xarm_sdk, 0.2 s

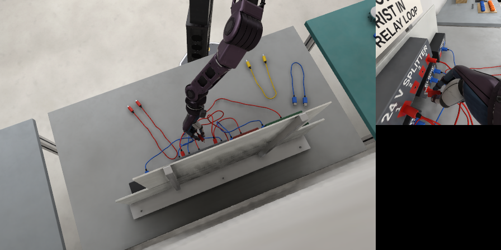R -24 -683 1006, 60 -37 -71, -79 -44 -43, 2, tips 10 27 105, 15 47 106, 6 38 53, -8 36 47, -18 36 43. Base. Camera -7 -968 2058, -6 30 -95, 99 15 -2
arm.set_servo_cartesian([-24.0, -683.3, 1006.4, -148.8, -33.7, -79.6])
arm.set_gripper_position(25)
arm.move_thumb(9.7, 27.3, 104.6)
arm.move_index(15.5, 46.9, 106.4)
arm.move_middle(5.7, 37.5, 53.0)
arm.move_ring(-8.1, 36.4, 46.9)
arm.move_little(-18.3, 35.5, 42.8)
base.move(0.0, 0.0, 0.0)

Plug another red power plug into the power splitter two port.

arm.set_servo_cartesian([-16.2, -698.0, 1003.3, -148.7, -33.8, -79.7])
arm.set_gripper_position(0)
arm.move_thumb(15.8, 43.8, 99.1)
arm.move_index(17.0, 29.3, 98.9)
arm.move_middle(5.7, 37.1, 53.2)
arm.move_ring(-8.2, 35.8, 46.5)
arm.move_little(-18.0, 35.5, 42.9)
base.move(0.0, 0.1, 0.0)
